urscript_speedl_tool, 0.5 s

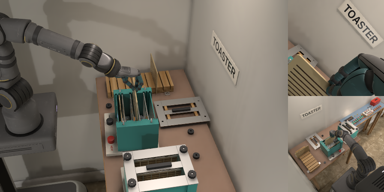R -30 770 938, 20 98 5, 97 -21 11, 0, tips 12 34 103, 18 42 105, 3 43 105. Base. Camera 1009, 0 65 76, 100 0 0

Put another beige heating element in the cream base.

speedl(in_tool([-0.003, -0.029, 0.132, 0.00, 0.00, 0.00]), a=5)
rq_move(255)
set_thumb([0.000, 0.000, 0.000])
set_index([0.000, 0.000, 0.000])
set_middle([0.000, 0.000, 0.000])
set_base([0.000, 0.000, 0.000])
